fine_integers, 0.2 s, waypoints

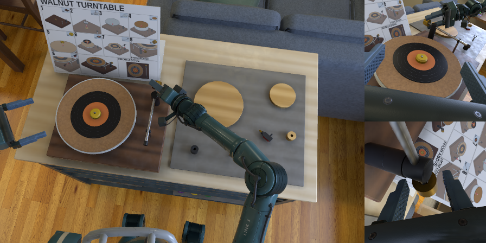R 644 67 121, 58 69 -44, 1 53 85, 49. L 440 398 236, 55 -80 -24, -82 -57 0, 108. Base. Camera 195 -79 1137, 31 4 -95, 14 -99 0
64369,6685,12080,4018,22568,12462,4866,43987,39821,23632,18647,-9749,14608,10825,0,0,0

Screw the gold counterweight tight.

64384,6690,12066,4019,22582,12471,5152,44009,39837,23648,18647,-9747,14607,10824,11,-1,-1
